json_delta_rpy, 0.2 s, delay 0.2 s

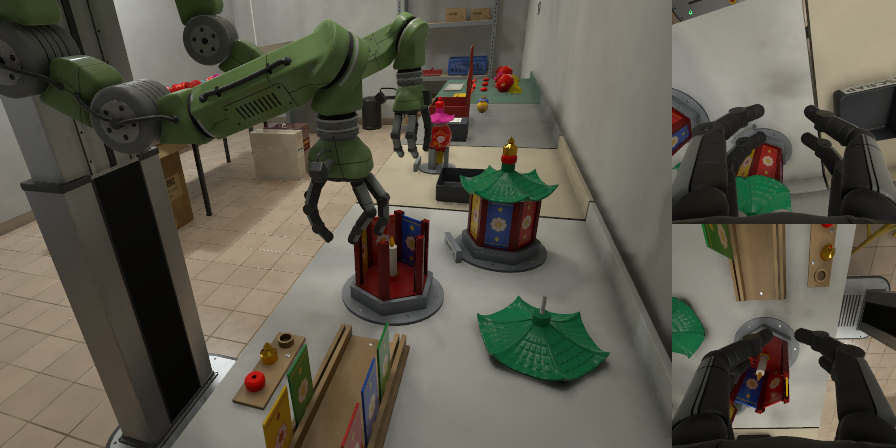R 502 -116 175, 0 1 -100, -100 0 0, 23, tips 19 -20 146, 18 20 146, -18 51 146, -18 -51 147. L 534 325 182, 7 -2 -100, 26 97 0, 44, tips 18 30 147, 18 -30 146, -18 -30 147, -18 30 147. Base. Camera 704 -679 473, -32 84 -43, 94 33 -6

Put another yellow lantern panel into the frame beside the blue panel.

{"right": {"position": {"x": 1.3, "y": -58.4, "z": -7.4}, "rotation": {"roll": -0.1, "pitch": 0.0, "yaw": -0.3}}}
